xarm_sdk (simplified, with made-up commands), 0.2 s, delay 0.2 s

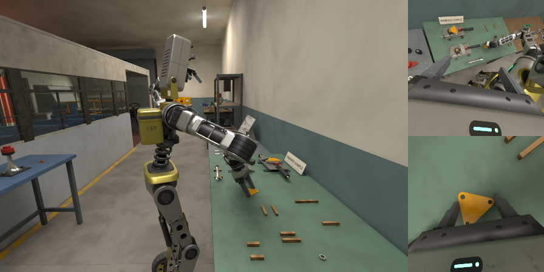R 362 -283 15, 34 -35 -87, -72 -70 0, 78. L 256 236 572, 37 -61 -70, -77 -62 14, 110. Base. Camera -139 -1044 495, 32 92 -22, 94 -33 -2
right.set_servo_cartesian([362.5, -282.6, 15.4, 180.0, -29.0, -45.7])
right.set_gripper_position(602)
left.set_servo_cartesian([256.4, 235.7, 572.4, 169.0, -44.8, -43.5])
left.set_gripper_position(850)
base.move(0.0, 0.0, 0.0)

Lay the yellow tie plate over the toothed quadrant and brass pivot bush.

right.set_servo_cartesian([364.0, -279.8, 35.9, 180.0, -29.0, -45.5])
right.set_gripper_position(523)
left.set_servo_cartesian([256.4, 235.7, 572.4, 169.0, -44.8, -43.6])
base.move(-0.1, 0.0, 0.0)
